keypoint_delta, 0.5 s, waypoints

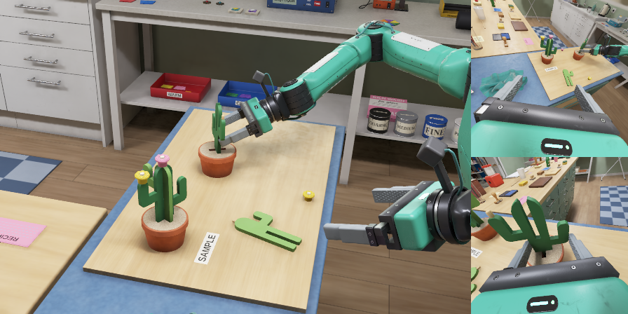R -17 642 1225, -89 41 -19, -21 0 98, 78. L 185 449 628, -64 45 63, 70 -1 72, 110. Base. Camera 750, 1 50 87, 100 -3 0

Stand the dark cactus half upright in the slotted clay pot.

R500502499506502485498501518 L500500500 B500500500
